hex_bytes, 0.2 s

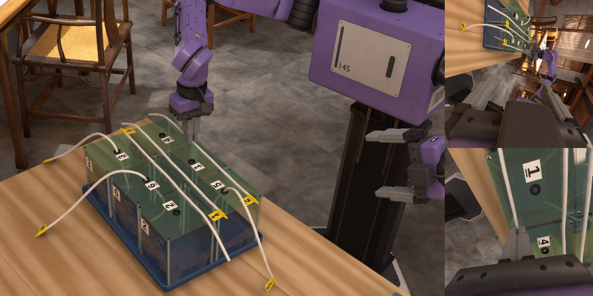R -36 809 1161, 0 100 0, -84 0 -55, 5. L 309 612 818, -65 44 62, -27 -89 36, 94. Camera 966, 3 59 81, 100 -5 0

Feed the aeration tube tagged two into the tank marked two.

800800800800800800FA4800800800800800800000
